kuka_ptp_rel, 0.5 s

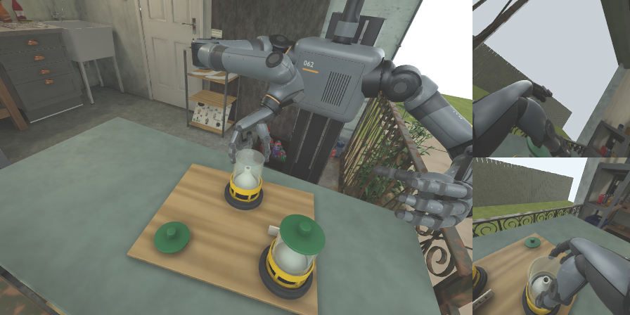R joints 74 52 -61 116 -133 98 -50, 534 -39 949, 31 31 -90, 66 -75 -3, 50, tips 16 1 124, 28 90 125, 6 44 64, -13 42 57. L joints -2 64 -9 111 11 21 124, 573 252 1072, 29 -96 -1, -88 -26 -39, 96, tips 17 13 122, 29 -106 124, 6 -107 125, -18 -107 121. Torso joints 576. Camera 947 170 1286, -69 -41 -60, -57 82 9

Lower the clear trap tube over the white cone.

R: PTP_REL {A1 -0.36, A2 -0.02, A3 -0.38, A4 0.09, A5 -0.46, A6 -0.32, A7 0.26}
R: GRIP(34.9)
R: SET_thumb({thumb_x 1.1, thumb_y 0.1, thumb_z 0.0})
R: SET_ring({ring_x -0.2, ring_y 1.7, ring_z -1.5})
